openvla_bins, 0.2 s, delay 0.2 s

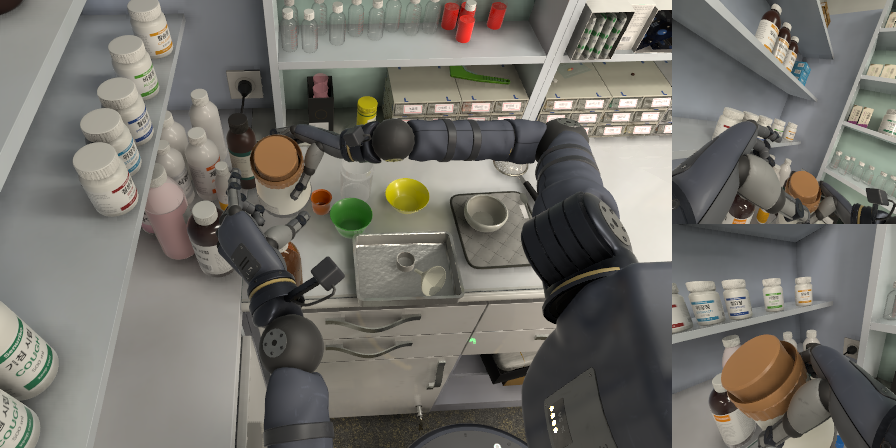R -107 -99 931, -70 63 33, -60 -77 21, 94, tips 15 -9 123, 20 102 125, 4 96 126, -13 96 122, -28 98 105. L -92 -37 696, 19 -58 79, 83 53 19, 66, tips 15 8 124, 15 -102 125, 6 -43 74, -10 -40 66, -22 -39 60. Camera 884, 1 -60 -80

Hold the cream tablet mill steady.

134 138 123 147 125 125 208 128 128 128 128 128 128 128 128 128 128 128 128 128 128 128 129 130 151 131 137 119 176 128 128 128 128 128 128 128 128 128 128 128 128 128 128 128
